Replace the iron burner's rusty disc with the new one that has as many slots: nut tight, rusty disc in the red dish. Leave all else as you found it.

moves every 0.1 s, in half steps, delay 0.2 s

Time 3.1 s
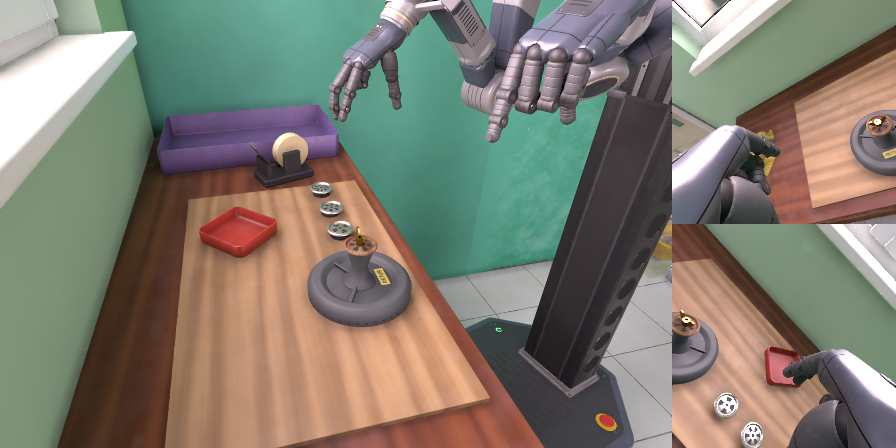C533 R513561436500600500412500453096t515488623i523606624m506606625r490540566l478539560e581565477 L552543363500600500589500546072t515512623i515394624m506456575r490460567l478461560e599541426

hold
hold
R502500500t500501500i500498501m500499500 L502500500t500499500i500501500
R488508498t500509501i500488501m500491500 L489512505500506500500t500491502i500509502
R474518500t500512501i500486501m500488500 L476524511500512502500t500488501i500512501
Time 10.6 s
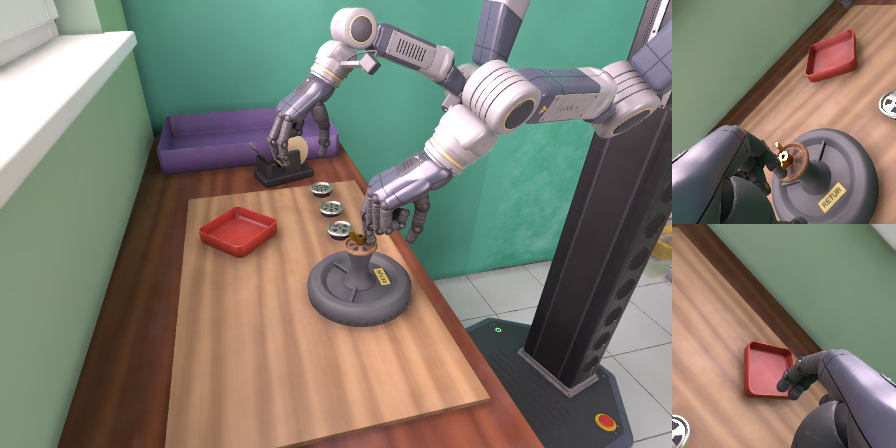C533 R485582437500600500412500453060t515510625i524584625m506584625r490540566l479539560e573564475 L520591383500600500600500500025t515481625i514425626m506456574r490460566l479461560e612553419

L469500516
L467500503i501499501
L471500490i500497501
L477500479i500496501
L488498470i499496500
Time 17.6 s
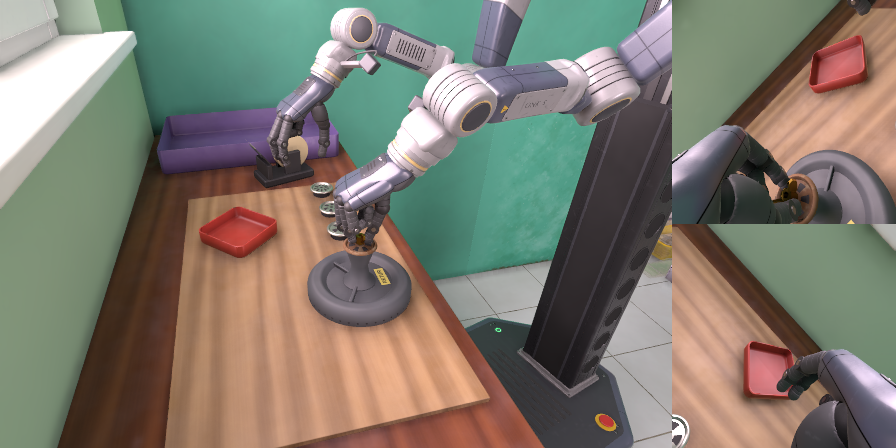C533 R485582437500600500412500453060t515510625i524584625m506584625r490540566l479539560e573563475 L508592383500600500600500500000t515464625i516442625m506456567r491460559l479460554e601548418

L502486500e491492505
Le491492505
Lm500499498r500498499l500499499
hold
hold
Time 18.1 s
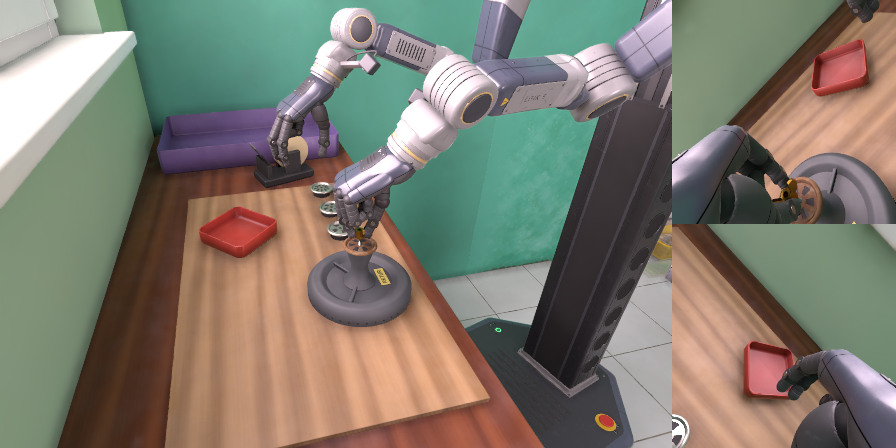C533 R485582437500600500412500453060t515510625i524584625m506584625r490540566l479539560e573563475 L508590383500600500600500500000t515463624i516441625m506455563r490458556l478459551e601547419

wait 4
R510500485500498500500 L505486491500498500500
R517500468500496500500 L507476479500494500500
R526502445500494500500 L509478451500490500500
R535504428500492500500 L511486421500488500500
R540506415500492500500 L514492401500484500500
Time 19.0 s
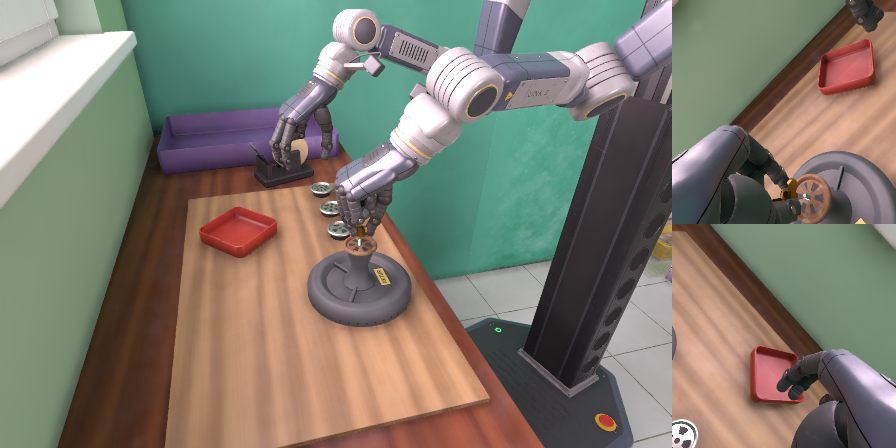C533 R487583430500600500413500451060t515510625i524584625m506584625r490540566l479539560e573564474 L509587378500600500600500504000t515463624i516441625m507455563r490458556l478458551e599546418

R541508411500492500500 L515494395500482500500e467490465
R541508409500492502500 L517496393500482500500e465486463
R543506411500492502500 L517498393500480502500e466486457
R543506411500492500500 L515498393500480502500e466486453
R541506411500490500500 L515496395500482500500e467484449
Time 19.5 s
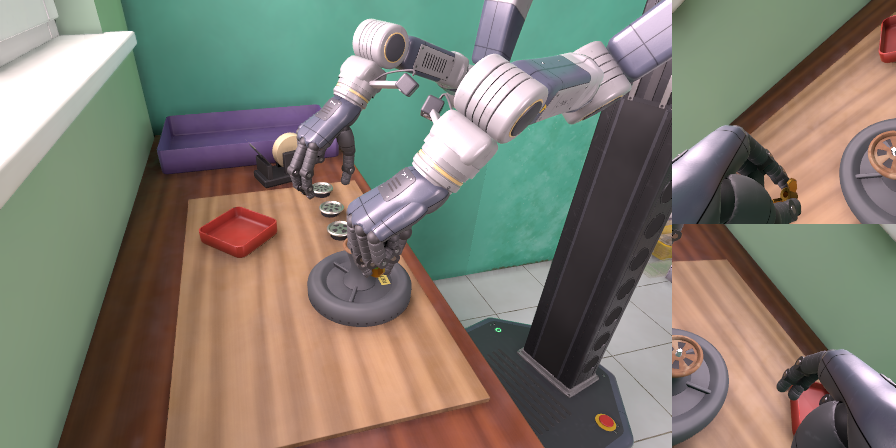C533 R498585407500600500417500444060t515510625i524584625m506584625r490540566l479539560e573563471 L512586350500600500598500520000t515463624i516441625m507455563r490458556l478458551e591544408

R538506415498492500500 L517496397498482500500e469484445
R537506424498492500500 L514496405498482500500e473482446
R531504442500494500500 L512496427500484500500e480486457
R520500460500494500500 L509496451500488502500e486490470
R510500483 L505498477
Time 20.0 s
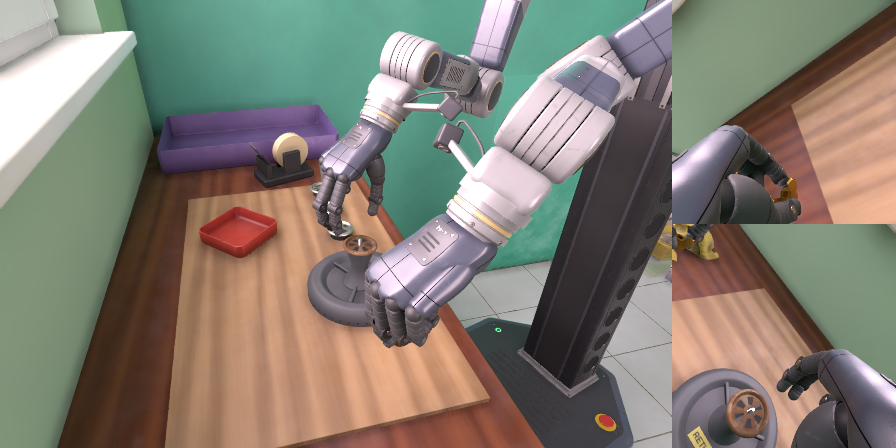C533 R507587385500600500421500438060t515510625i524584625m506584625r490540566l479539560e569561464 L516585324500600500593500536000t515463624i516441625m507455563r490458556l478458551e583539395

R505498497 L503498494498498500500
L501498504
hold
hold
hold
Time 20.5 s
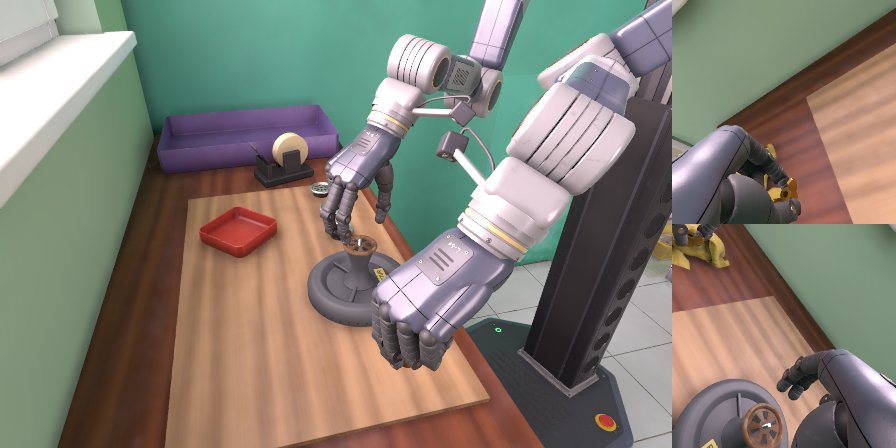C533 R509587383500600500422500437060t515510625i524584625m506584625r490540566l479539560e568560462 L516585321500600500592500539000t515463624i516441625m507455563r490458556l478458551e583539393

hold
R499500504 L500498502
hold
R502498502
hold
Lt502486495i502514494r500499499
R502504500
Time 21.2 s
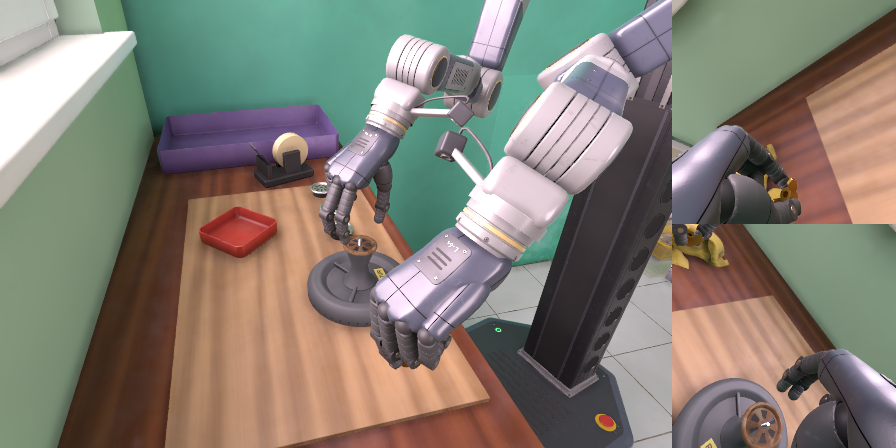C533 R508587383500600500422500437060t515510625i524584625m506584625r490540566l479539560e568560463 L516585321500600500592500539000t515463624i516441625m507455563r490458556l478458551e582539393

R500516502
R498526502
R498528502
R500526502
R502520502
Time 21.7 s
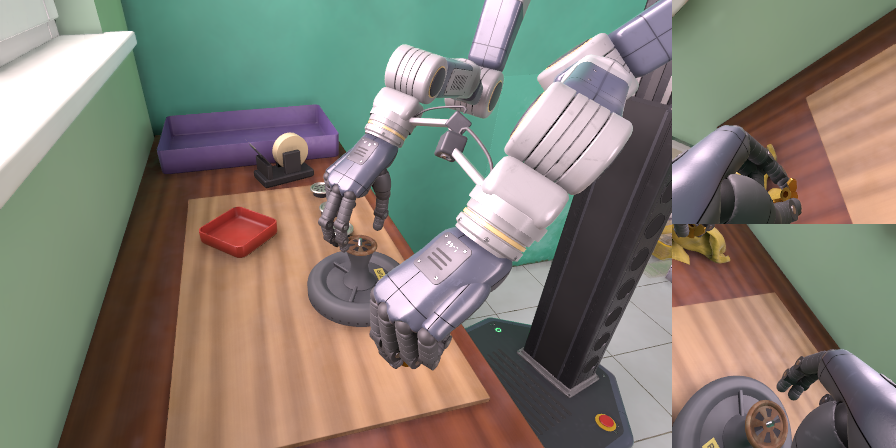C533 R508592383500600500422500437060t515510625i524584625m506584625r490540566l479539560e569561463 L516585321500600500592500539000t515463624i516442625m507455563r490457556l478458551e582539393

R502514502
hold
hold
hold
Rt500505500i500492500m500492500
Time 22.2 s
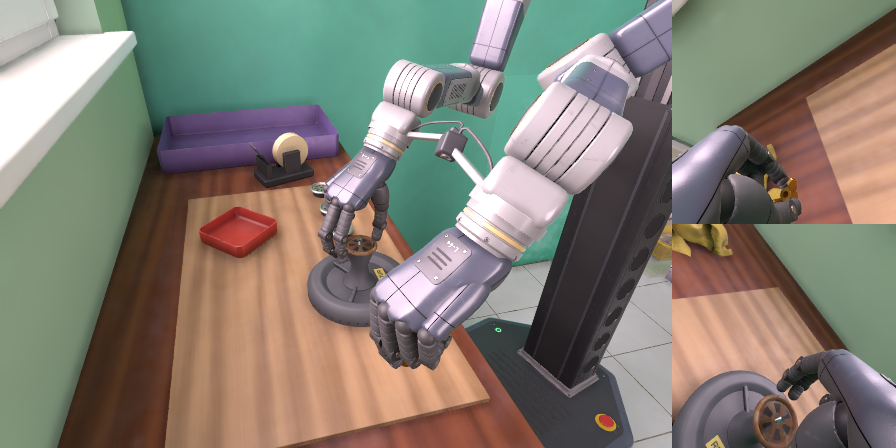C533 R508595383500600500422500437060t515510625i524584625m506584625r490540566l479539560e570561464 L516585321500600500592500539000t515463624i516442625m507455563r490457556l478458551e582539393

Ri500490500m500490500
R502498500t500505500i500495500m500495500
Rt500504500m500496500
Ri500499500m500499500
Rt500507499i500495499m500496499r500500497l500500498
Rt500508499l501500497
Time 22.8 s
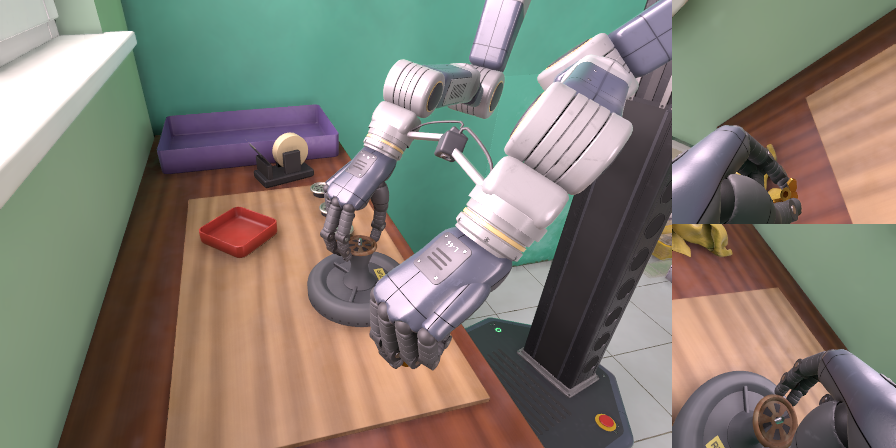C533 R508595383500600500422500437049t515514625i524578625m506576626r490540566l479539560e570561464 L516585321500600500592500539000t515463624i516442625m507455563r490457556l478458551e582539393

Rt501509499i499494500m500495499r500500497
Ri499495500m500495499r500500497l501501497
Rt501509499r500500497
Rr500500497l500500498
R502494500r500500497l500500498
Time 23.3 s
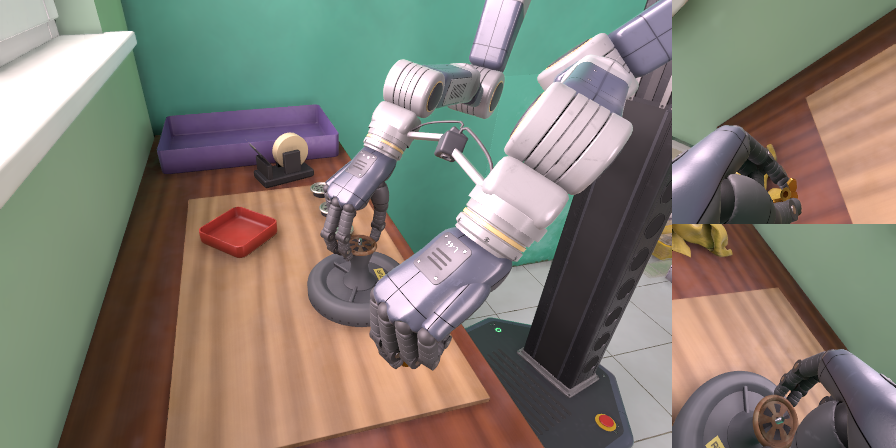C533 R508595383500600500422500437047t515514624i524576626m506575625r490540561l479540555e570561464 L516585321500600500592500539000t515463624i516442625m507455563r490457556l478458551e582539393

R502486502
R502478502500502500500r500501497l500501498
R497474504500504500500
R484474514500508500500
R461476531500512500500r499501499l500501499
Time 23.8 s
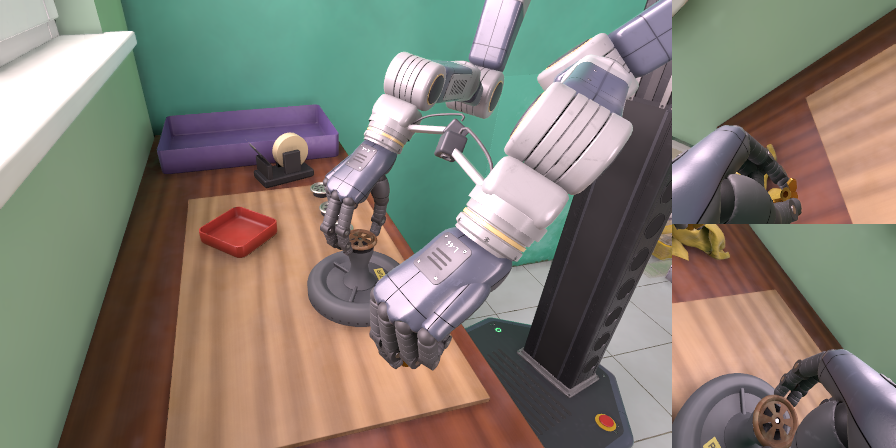C533 R507591383500600500421500438046t515514624i524576626m506575625r491541557l479541552e569561463 L516585321500600500592500539000t515463624i516442625m507455563r490457556l478458551e582539393

R439486546500514500500
R425498556500516500500
R421510561500518500500t500509499r500502499
R419518561500520502500
R421524559500520502500
